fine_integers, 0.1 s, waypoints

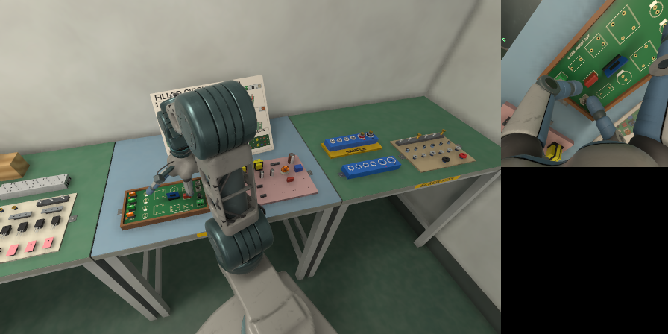R 529 -29 827, 3 3 -100, 93 -38 2, 15, tips 0 -17 158, 122 0 139, 0 17 158, -122 0 140. Base. Head -37 45. Camera 5 115 1436, 56 -42 -71, -60 -80 0
52870,-2921,82707,-25992,-17494,-632,1504,0,-1701,15794,12242,0,13944,0,1703,15772,-12209,0,13995,0,0,0,-6436,7934

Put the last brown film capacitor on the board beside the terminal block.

48913,-12957,84581,-25937,-17414,-411,1511,0,-1652,15809,12305,0,13880,0,1691,15774,-12406,0,13804,2,0,-4,-6419,7935
